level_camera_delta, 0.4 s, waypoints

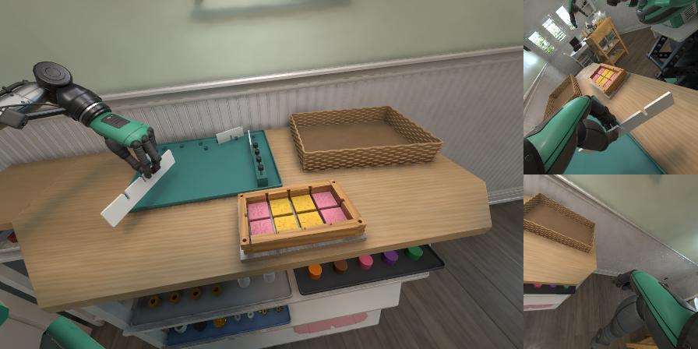R 470 92 99, 0 100 0, 39 0 92, 96, tips 15 -12 123, 21 106 124, 4 106 125, -13 107 122, -28 104 102. L -291 258 357, 6 100 -1, -98 6 21, 0, tips 15 -40 124, 23 -54 125, 6 -54 125, -10 -42 56, -22 -42 51. Base. Head 23 29. Camera 385, -5 63 78, 100 8 0

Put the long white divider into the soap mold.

R500500500 L649501473499558499501t502483493i498509496m500507496r500500500l501501500 B500500500 E501500
